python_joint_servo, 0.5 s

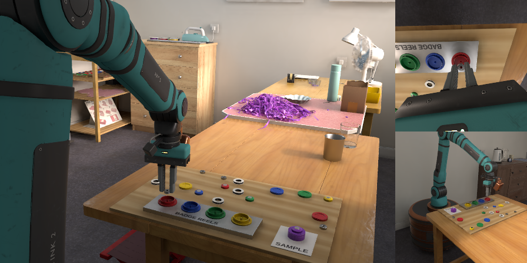R joints 1 6 114 0 60 -1, 668 -12 67, 0 0 -100, 0 100 0, 17. Camera -244 -292 508, 94 21 -29, 22 -97 3
arm.servo_j([0.020, 0.104, 1.989, 0.002, 1.048, -0.020])
arm.gripper.move(0.017)

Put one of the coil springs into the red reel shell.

arm.servo_j([0.020, 0.120, 2.011, 0.002, 1.009, -0.020])
arm.gripper.move(0.011)
